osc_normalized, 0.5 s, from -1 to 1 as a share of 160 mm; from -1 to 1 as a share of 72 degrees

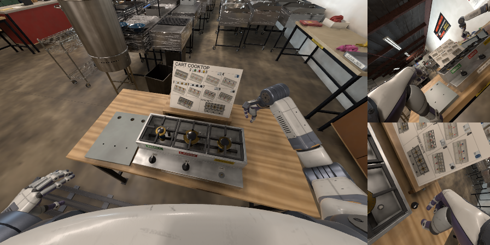R 564 -364 1002, -19 -24 -95, 95 19 -24, 15, tips 15 26 124, 15 67 126, 6 43 74, -10 40 66, -22 39 60. L 208 439 1011, 56 -32 -76, -66 38 -65, 96, tips 15 12 123, 21 -106 124, 4 -106 125, -13 -107 121, -28 -104 102. Base. Head 0 52. Camera 126 -1 1523, 62 0 -79, 0 -100 0

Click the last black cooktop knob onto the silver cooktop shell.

[0.000, 0.000, 0.000, 0.000, 0.000, 0.000, 0.70, 0.000, -0.020, 0.013, 0.000, 0.043, 0.013, 0.000, 0.000, 0.000, 0.000, -0.001, 0.007, 0.000, 0.000, 0.000, 0.000, 0.000, 0.000, 0.000, 0.000, 0.000, -1.00, 0.000, 0.000, 0.000, 0.000, 0.000, 0.000, 0.000, 0.000, 0.000, 0.000, 0.000, 0.000, 0.000, 0.000, 0.000, -0.053, -0.256, 0.115, 0.000, 0.000]
